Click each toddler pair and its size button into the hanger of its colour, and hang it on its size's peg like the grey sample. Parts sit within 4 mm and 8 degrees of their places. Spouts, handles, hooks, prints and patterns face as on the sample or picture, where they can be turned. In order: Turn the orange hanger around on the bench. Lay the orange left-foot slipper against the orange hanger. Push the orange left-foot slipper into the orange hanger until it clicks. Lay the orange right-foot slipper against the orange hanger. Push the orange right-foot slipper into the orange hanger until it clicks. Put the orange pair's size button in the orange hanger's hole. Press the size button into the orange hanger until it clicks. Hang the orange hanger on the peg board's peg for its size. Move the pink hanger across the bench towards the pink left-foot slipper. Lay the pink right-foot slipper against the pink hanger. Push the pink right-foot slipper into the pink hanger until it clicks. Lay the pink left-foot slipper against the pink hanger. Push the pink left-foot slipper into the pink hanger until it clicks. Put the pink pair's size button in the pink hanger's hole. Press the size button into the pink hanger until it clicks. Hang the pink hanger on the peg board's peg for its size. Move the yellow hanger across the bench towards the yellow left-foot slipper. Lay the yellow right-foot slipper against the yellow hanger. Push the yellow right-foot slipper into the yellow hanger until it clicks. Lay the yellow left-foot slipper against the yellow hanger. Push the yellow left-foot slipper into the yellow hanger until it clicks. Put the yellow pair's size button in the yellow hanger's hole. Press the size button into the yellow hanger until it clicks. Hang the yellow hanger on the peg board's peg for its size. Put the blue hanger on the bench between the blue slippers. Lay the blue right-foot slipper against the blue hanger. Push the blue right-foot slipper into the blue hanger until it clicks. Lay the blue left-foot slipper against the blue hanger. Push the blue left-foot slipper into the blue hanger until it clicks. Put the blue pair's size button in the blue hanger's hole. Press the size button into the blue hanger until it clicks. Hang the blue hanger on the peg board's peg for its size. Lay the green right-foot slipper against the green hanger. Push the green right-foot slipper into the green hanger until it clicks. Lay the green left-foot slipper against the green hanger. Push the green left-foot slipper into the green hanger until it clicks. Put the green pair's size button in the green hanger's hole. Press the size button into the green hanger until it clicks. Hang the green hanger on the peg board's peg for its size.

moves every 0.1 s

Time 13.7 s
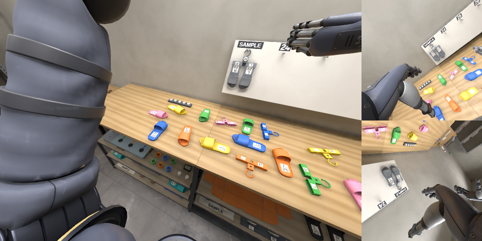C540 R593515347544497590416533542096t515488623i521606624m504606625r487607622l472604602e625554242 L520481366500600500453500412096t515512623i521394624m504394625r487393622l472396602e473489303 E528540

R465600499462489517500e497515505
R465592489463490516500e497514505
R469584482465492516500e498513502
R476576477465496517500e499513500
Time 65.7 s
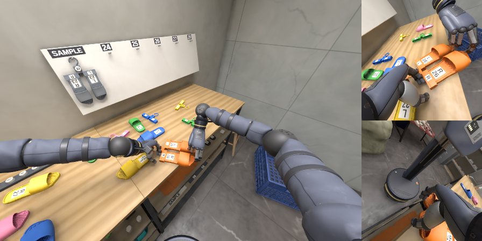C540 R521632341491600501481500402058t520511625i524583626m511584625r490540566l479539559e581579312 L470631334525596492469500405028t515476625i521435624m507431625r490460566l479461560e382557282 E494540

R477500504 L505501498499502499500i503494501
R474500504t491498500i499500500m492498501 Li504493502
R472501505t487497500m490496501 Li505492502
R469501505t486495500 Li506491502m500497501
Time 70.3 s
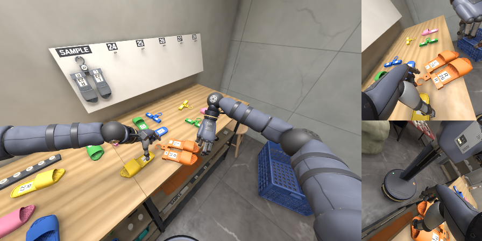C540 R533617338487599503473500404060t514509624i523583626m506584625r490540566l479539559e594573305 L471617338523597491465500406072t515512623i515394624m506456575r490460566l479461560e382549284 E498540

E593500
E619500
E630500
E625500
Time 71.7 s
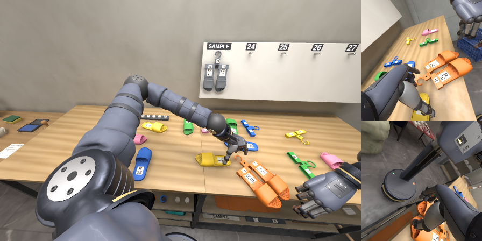C540 R603617279494599512412500453060t514509624i523583626m506584625r490540566l479539559e621573212 L561617324510597477408500461071t515512623i515395624m506456575r490460566l479461560e460549352 E544540

L484497514502500501500t500483502i500517502e483494498
L473495523503500501500t500485501i500515501e471492496
L465494529504501501500t500490500i500511500
L459493535505501502500t500491500i500511500
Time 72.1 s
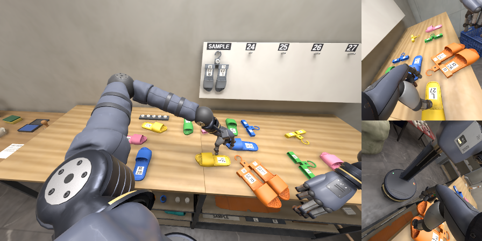C540 R603617279494599512412500453060t514509624i523583626m506584625r490540566l479539559e621573212 L548615335508598482408501462043t515493625i515415626m506456575r490460566l479461560e448547350 E544540

L455493539506500503500t500488500i500511500
L453492540507500503500t500490500i500512500
L452493540507501504500t500491500i500510500
L452492541508501504500t500491500i500506500
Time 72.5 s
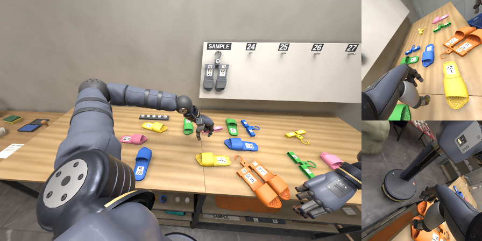C540 R603617279494599512412500453060t514509624i523583626m506584625r490540566l479539559e621573212 L528612353503600492408500462024t515481625i515428626m506457574r490460566l479461560e427549343 E544540

L453493541508501504500t500500499i500504499
L453495540508501504500t501495498i501509498m500500498r500500498l500500498
L453498540509500504500t500499500i500502500m500500499r499500500l500500499
L452502541509500504500t500493499i500504499m500500499r500500499
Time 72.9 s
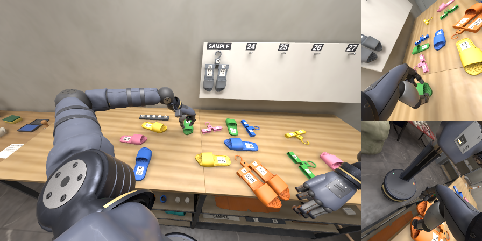C540 R603617279494599512412500453060t514509624i523583626m506584625r490540566l479539559e621573212 L507610372498600505407500462017t515477624i516434625m506457573r490460565l479461559e412554334 E544540

L452506541509501504500t500490499i500506499m500500497r500500497l500499498
L453510540508501504500t500499500i499497500m500500501r500500501l500500501
L454511540508501504500t500503501i499495501
L453512540508501504500r500500502l500500501e490507488
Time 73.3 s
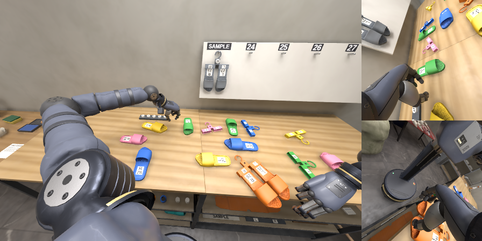C540 R603617279494599512412500453060t514509624i523583626m506584625r490540566l479539559e621573212 L486614390493598517407500464015t515474624i515432625m506457574r490460566l478461559e404557327 E544540

L453512540508500503500l501500500e492507491
L454511540508500503500e496506493
L454511538507500503500
R500500500 L460510534506501502500
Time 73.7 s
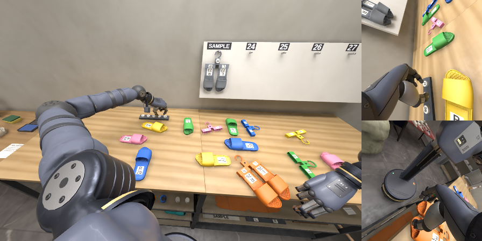C540 R603617279494599512412500453060t514509624i523583626m506584625r490540566l479539559e621573212 L466619407489596527407500464017t515475624i515431625m506457574r490460566l479461559e402559325 E544540

L466509529504501502500
L475506522503500502500
L483504515
L492502507502500501500
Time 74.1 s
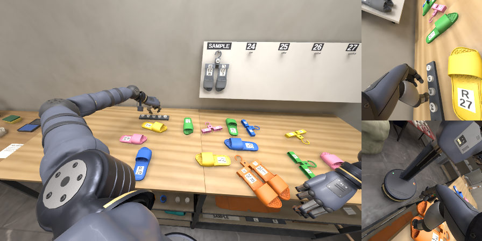C540 R603617279494599512412500453060t514509624i523583626m506584625r490540566l479539559e621573212 L456621416488595530407499464017t515476624i515431625m506457574r490460566l479461559e403558326 E544540

hold
hold
hold
hold
L498506499
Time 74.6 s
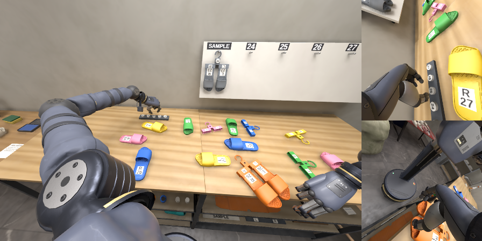C540 R603617279494599512412500453060t514509624i523583626m506584625r490540566l479539559e621573212 L456621416487594531407499464017t515476624i515431625m506457574r490460566l479461559e403558326 E544540

L496511497
L496514498
L497513500
L499511501
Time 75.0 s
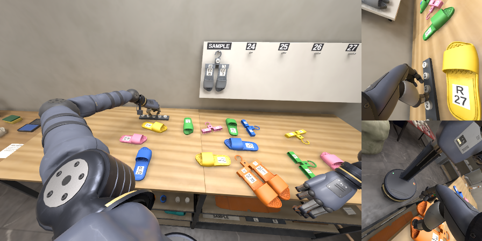C540 R603617279494599512412500453060t514509624i523583626m506584625r490540566l479539559e621573212 L454627416487594531407499464017t515476624i515431625m506457574r490460566l479461559e404558327 E544540

L500508500
L500504500
hold
hold
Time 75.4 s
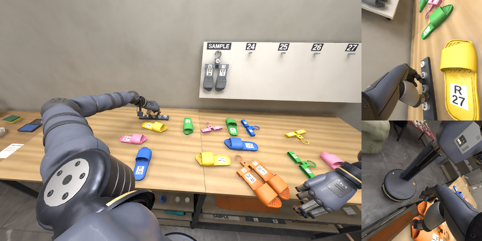C540 R603617279494599512412500453060t514509624i523583626m506584625r490540566l479539559e621573212 L454629416487594531407499464017t515476624i515431625m506457574r490460566l479461559e404558327 E544540

hold
L500501500i500499501
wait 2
L499501500i500498500
hold
Li500498500
Lt500495500i500504500
hold
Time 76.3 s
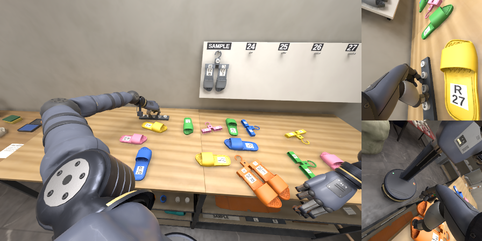C540 R603617279494599512412500453060t514509624i523583626m506584625r490540566l479539559e621573212 L454629416488594531407500464016t515475624i515431625m506457574r490460566l479461559e404558327 E544540

Lt500495500i500505500
Lt500495500i500506500
Lt500501500i501507500
Lt500501500i501508500
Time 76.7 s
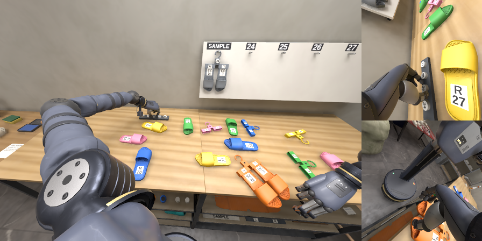C540 R603617279494599512412500453060t514509624i523583626m506584625r490540566l479539559e621573212 L454628416488594531407500464011t515472625i515434626m506457574r490460566l479461559e404558327 E544540

Li501509499
Li501511499
Li501510499
Li501510499
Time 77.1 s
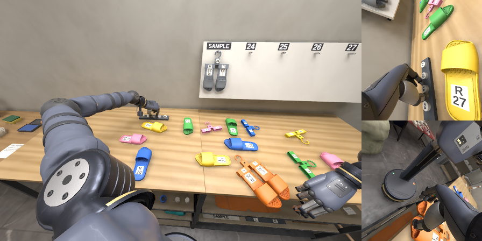C540 R603617279494599512412500453060t514509624i523583626m506584625r490540566l479539559e621573212 L454628416488594531407500464010t515473625i515440627m506457574r490460566l479461559e404558327 E544540

Lt501494499i502508498
Lt501488497i502511496m500500498r500499498l500500499
L499501500t501484496i502514495m500500497r500500497l500500497
Li502513495m500500497r500500497
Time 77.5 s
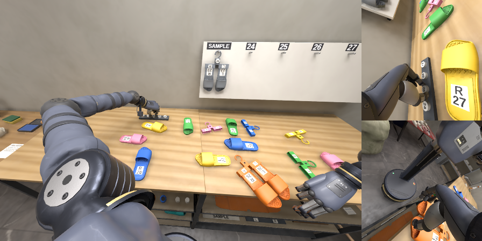C540 R603617279494599512412500453060t514509624i523583626m506584625r490540566l479539559e621573212 L454628416488594531407500464009t515474625i516443627m506457572r490460564l479461558e404558327 E544540

Lt501485496i502512495m500500497r500500497l501500497
Lt502485496m500500497r500500497
Lm500500497r500500497l501499498
Li503514495m500500497r500500497l500500498
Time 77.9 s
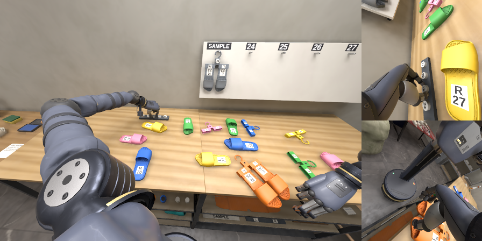C540 R603617279494599512412500453060t514509624i523583626m506584625r490540566l479539559e621573212 L454628416488594531407500464008t515472624i515441627m506456569r490460561l479460555e404558327 E544540

hold
L499500500m500500497r500499497l500500498
L499494499498503501500
L500486498497506501500m500500497
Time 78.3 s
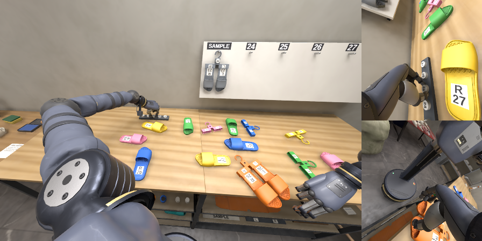C540 R603617279494599512412500453060t514509624i523583626m506584625r490540566l479539559e621573212 L454628416488594530406499466008t515472624i517441627m506456565r490459558l479460552e404558327 E544540

L506477493497509501500t502488497i501514495m500499498r499499499l500499499
L514473485496512502500t501492498i500510496
L528476476495517502500t501494499i500508498m500499501r499498500l500499500
L541483469493522503500t501493499i501508498m500500502r500499501l500500501
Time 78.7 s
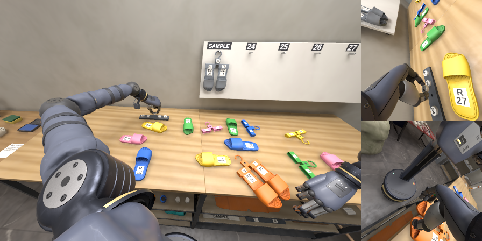C540 R603616279494599512412500453060t514509624i523583626m506584625r490540566l479539559e622573212 L461617410491596527401495484010t515473625i516441626m506455564r490458557l478459552e404558327 E544540

L547490466492525503500t501491498i501509497
L549492465492527502500t502489498i502510497
L549492465492530501500t502488497i502511496m500500499r500500499e524488519
L549492464492531501500t502487497i502512496l500499499e529486521
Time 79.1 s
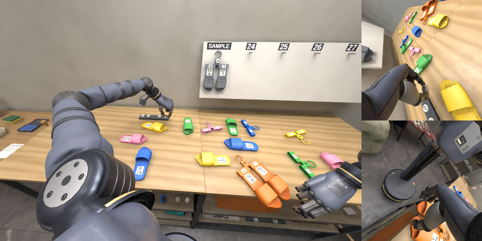C540 R603617279494599512412500453060t514509624i523583626m506584625r490540566l479539559e621573212 L482614394497598519404492525009t515473625i516441626m506455565r490458558l478459553e412554334 E544540

L549492465493532500500t501486496i502514495m500500498r500499499e533487523
L549493465493533499500r500499499e538488523
L549494465493534498500e542489522
L549495465494535497500e547491521
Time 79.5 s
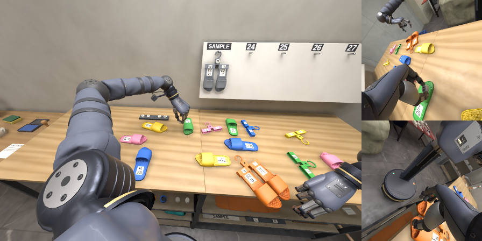C540 R603617279494599511412500453060t514509624i523583626m506584625r490540566l479539559e621573212 L503611378504600508428497569009t515472624i516441626m506455563r490457557l478458552e428549344 E544540

L549497465495535496500
L549501465496534496500
L549505465496534495500
L549508465497533494500e556505509
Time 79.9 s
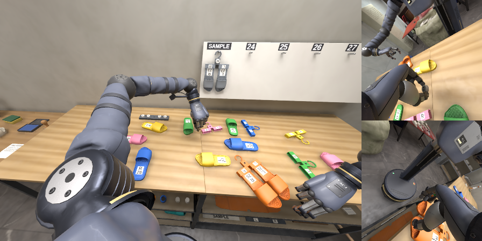C540 R603617279494599512412500453060t514509624i523583626m506584625r490540566l479539559e621573212 L525611362512599497473506596009t515472624i516441626m506455563r490457556l478458552e450548351 E544540

L549510466498532493500e557503504
L549510465499531492500t501488497i502512496r500500499l500500499e560506501
L548510465499530492500t501492498i501509497l501500500e558509496
L548510465500528492500t501493499i501508498m500500501r500501501l501501501e557511492
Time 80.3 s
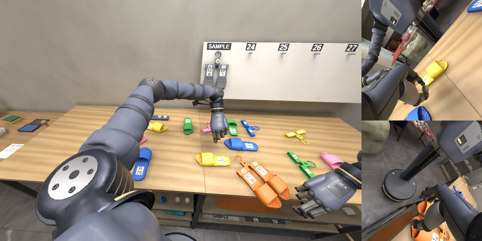C540 R603617279494599512412500453060t514509624i523583626m506584625r490540566l479539559e621573212 L547615347519597487521509597009t515472624i516441626m506455563r490457556l478458551e476551351 E544540

L548510465501526492500m500500502r500501502l501501502e555510487
L547509466501523492500m500500503r500501502e553510484
L541508470501519493500t501492498r500500502e546508483
L534506475500515494500e538506482
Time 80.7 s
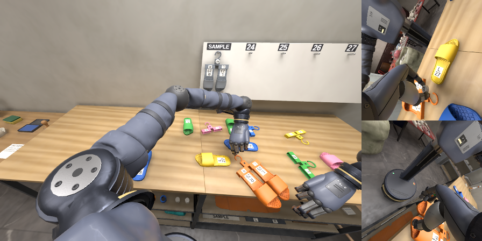C540 R603617279494599512412500453060t514509624i523583626m506584625r490540566l479539559e621573212 L567619332524595480554504584010t515473625i516441627m506455566r490458558l479459553e498555344 E544540

L524505482500510496500e528504486
L516503488501506497500
L508501494
hold
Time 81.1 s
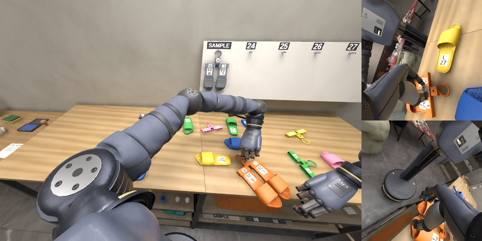C540 R603616279494599512412500453060t514509624i523583626m506584625r490540566l479539559e621573212 L575620326526594478563500578009t515473625i516441627m506455566r490458559l479459553e507556339 E544540

hold
hold
hold
L503507499499500501500
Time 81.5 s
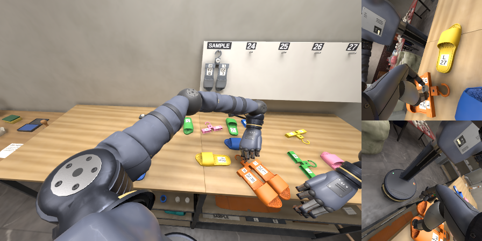C540 R603616279494599512412500453060t514509624i523583626m506584625r490540566l479539559e621573212 L575620326526594478563500578009t515473625i516441627m506455566r490458559l479459553e507556339 E544540

L505513497
L505514497
L503511499500500501500
L500509500e503510497
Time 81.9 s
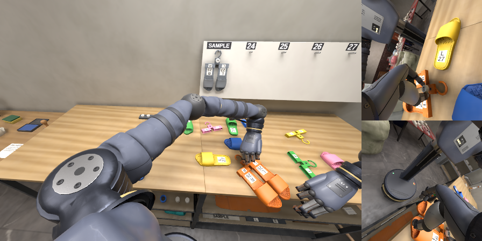C540 R603616279494599512412500453060t514509624i523583626m506584625r490540566l479539559e621573212 L576625325525594477563502578009t515473625i516441627m506455566r490458559l479459553e510560337 E544540

L500507500e500509498
Le500505499
hold
L500502500t500491498i501509497l500500501
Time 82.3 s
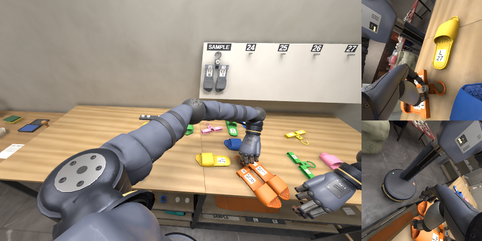C540 R603618279494599512412500453060t514509624i523583626m506584625r490540566l479539559e621574212 L577628325525594477563502578009t515473625i516441627m506455566r490458559l479459553e511564336 E544540

Lt501490498i502511497m500500499r500500499l501500500
L499501500t501488497i502512496m500500498r500500498l500500499
L499496500t501487497i502513496r500499498l500499498
L500491500t501486497i502514495m500500498r499499498
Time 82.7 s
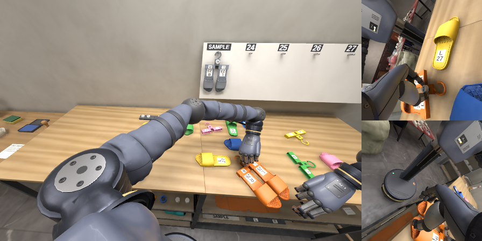C540 R603618279494599512412500453060t514509624i523583626m506584625r490540566l479539559e621574212 L576628325524594477563502578009t515472624i516441626m506455565r490458558l478459552e510563337 E544540

L500487500t501488497i502512496m500500498
L500488500t501492498i501509497m500500499
L500492500t501493499i501507498m500500501r500500501l501501501
Lt501492498m500500502r500501502
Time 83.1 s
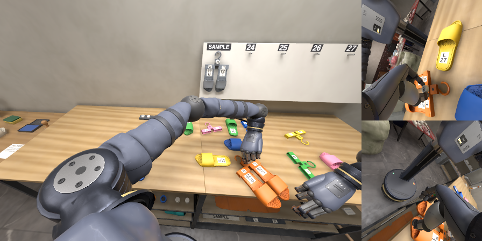C540 R603617279494599512412500453060t514509624i523583626m506584625r490540566l479539559e621574212 L576623325524594477563502578010t515473625i516441626m506455564r489457557l478459552e510561337 E544540

Lm500501502l501501502
Lm500501502
L500501500
L499505501
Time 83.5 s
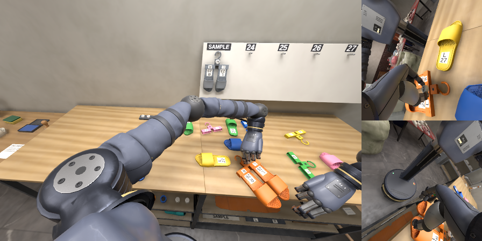C540 R603618279494599512412500453060t514509624i523583626m506584625r490540566l479539559e621574212 L576623325524594477563502578009t515473624i516441627m507456566r490458559l479460553e510561337 E544540

L499510502501499501500
L499511502
L500508501
L500506500
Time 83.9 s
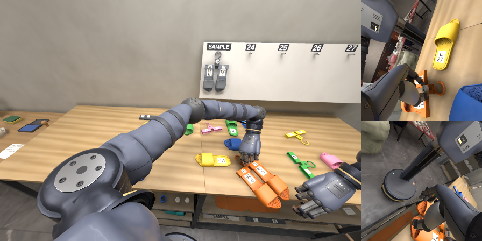C540 R603618279494599512412500453060t514509624i523583626m506584625r490540566l479539559e621574212 L576627326524595478562502578009t515473624i516441627m507456566r490458559l479460553e510563337 E544540

L500506499
hold
hold
hold
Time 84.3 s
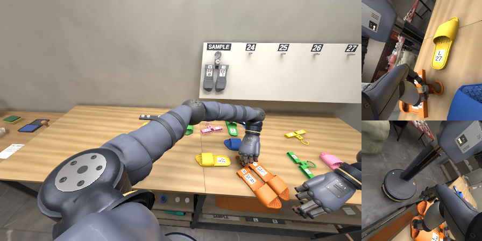C540 R603618279494599512412500453060t514509624i523583626m506584625r490540566l479539559e621574212 L576629326524595478562502578009t515473624i516441627m507456566r490458559l479460553e510564336 E544540

L500500500t501496499i501504499
Lt500501500i500501500
L500501500t500502500i500499500
L499500500t500503500i500497500
L500495500t500503500i499496500
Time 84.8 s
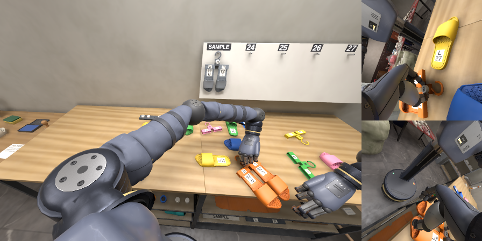C540 R603618279494599512412500453060t514509624i523583626m506584625r490540566l479539559e621574212 L576629326524595478562502578012t515475625i516440627m507456567r490458559l479460553e510565336 E544540

L501491501500500501500t500507500i499489499m500500502r500500502l500500502
L504492504502500503500t500504500m500500505r500500503l500502503
L508495508505500505500t500499500i500494499m500500505r500499503
L510499509507500506500m500500505r500500502l501501503
